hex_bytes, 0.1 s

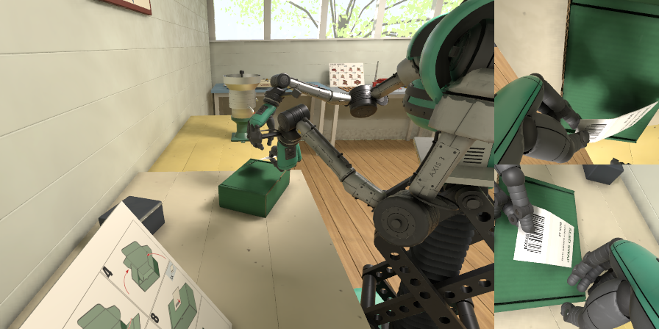R 58 324 933, 13 99 7, -83 15 -54, 21, tips 15 29 124, 21 65 126, 4 65 125, -12 65 122, -28 67 109. L 77 335 825, -28 35 90, -29 -92 27, 0, tips 15 -38 124, 17 -49 125, 6 -45 63, -10 -43 56, -22 -42 51. Base. Camera 470, -1 40 92, 100 1 0

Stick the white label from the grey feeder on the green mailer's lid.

85F8C87F0800800800C818008008008008008008008008008008008008008008008147A48268447F37B9FFF800800800800800800800800800800800800800800800800800800
